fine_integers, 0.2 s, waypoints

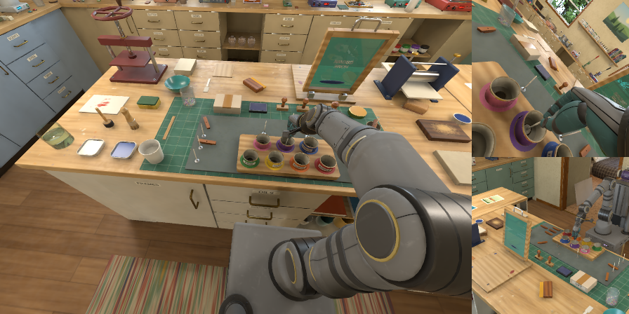R 470 14 98, 7 1 -100, 99 13 7, 0, tips 13 34 105, 14 47 106, 5 37 61. Base. Head 6 54. Camera 12 166 572, 58 6 -81, 10 -99 0
46994,1383,9815,20399,23325,818,0,1253,3390,10456,1357,4737,10551,524,3673,6119,0,0,0,1019,9504

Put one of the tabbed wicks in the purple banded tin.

46954,1329,9414,20398,23325,813,0,1276,3579,10471,1391,4629,10453,518,3663,6194,0,-8,0,1011,9503
